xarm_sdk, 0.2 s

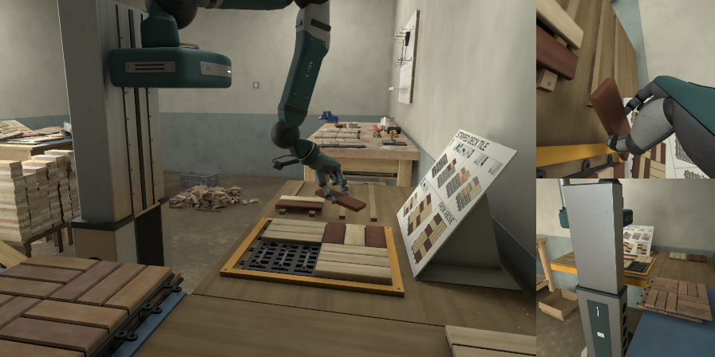R 437 206 83, 44 -15 -89, 54 83 13, 26, tips 15 18 124, 15 74 125, 6 45 63. Base. Camera 483 -857 366, -22 95 -22, 97 23 0
arm.set_servo_cartesian([437.3, 206.2, 82.6, 171.7, 26.3, 143.2])
arm.set_gripper_position(230)
arm.move_thumb(14.7, 18.4, 124.0)
arm.move_index(15.1, 74.2, 125.4)
arm.move_middle(6.5, 44.6, 63.1)
base.move(0.0, 0.0, 0.0)

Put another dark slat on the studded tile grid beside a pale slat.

arm.set_servo_cartesian([428.8, 135.7, 84.3, 170.5, 24.4, 132.2])
arm.set_gripper_position(97)
arm.move_thumb(15.4, 32.4, 121.3)
arm.move_index(16.6, 60.1, 122.7)
arm.move_middle(6.5, 44.7, 63.1)
base.move(-0.1, 0.0, 0.0)
